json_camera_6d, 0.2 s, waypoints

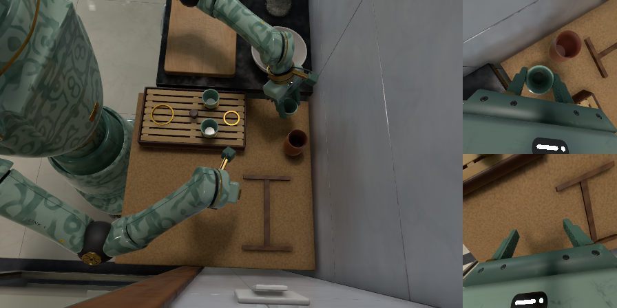R -35 94 826, 4 13 99, 98 18 -7, 90. L 167 -133 909, 29 57 77, -70 67 -23, 50. Base. Camera 914, 4 -30 -95
{"right": {"position": [-0.035, 0.094, 0.826], "rotation": [0.189, -0.974, 0.125, 0.981, 0.182, -0.067], "gripper": 0.090}, "left": {"position": [0.167, -0.133, 0.909], "rotation": [0.651, 0.473, -0.594, -0.702, 0.674, -0.233], "gripper": 0.050}, "base": [0.000, 0.000, 0.000]}

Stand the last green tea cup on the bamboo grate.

{"right": {"position": [-0.035, 0.094, 0.827], "rotation": [0.189, -0.974, 0.125, 0.981, 0.182, -0.067], "gripper": 0.090}, "left": {"position": [0.119, -0.128, 0.908], "rotation": [0.537, 0.567, -0.625, -0.814, 0.542, -0.208], "gripper": 0.046}, "base": [0.000, 0.000, 0.000]}
